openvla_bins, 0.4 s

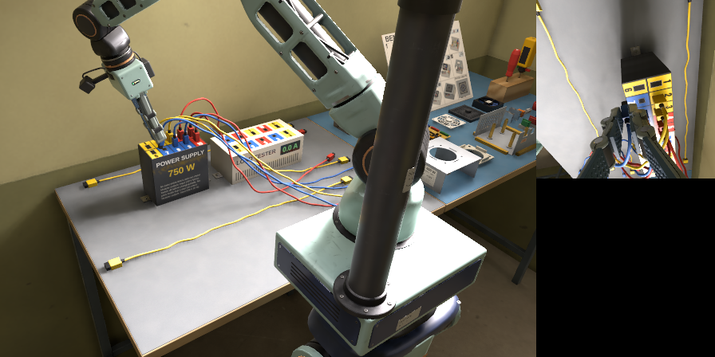R -256 -106 1061, 24 71 66, -58 -44 68, 11. Base. Camera 717, 4 -83 -55

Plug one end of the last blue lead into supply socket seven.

123 124 151 150 145 108 0 128 128 128
